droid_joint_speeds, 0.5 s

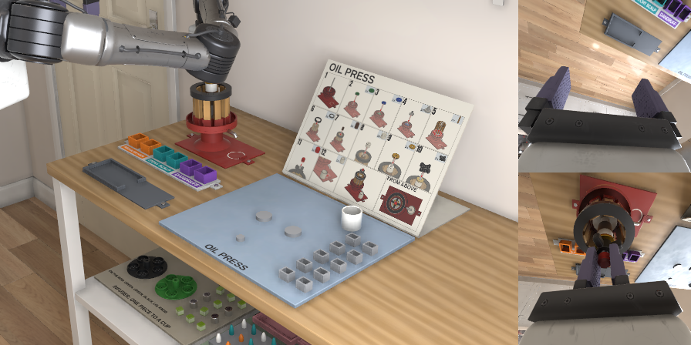R joints 70 31 -64 73 68 -99 35, 638 -234 225, 0 0 -100, 2 -100 0, 18. L joints 98 14 -81 113 101 -97 94, 379 -30 387, 0 0 -100, -12 -99 0, 94. Torso joints 461. Base. Camera -990 -1202 837, 80 41 -44, 45 -89 1

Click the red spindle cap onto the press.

[0.01, 0.00, 0.00, -0.01, 0.00, 0.00, 0.00, 0.69, 0.00, 0.00, 0.00, 0.00, 0.00, 0.00, 0.00, 0.00, 0.001, 0.000, 0.000, 0.000]
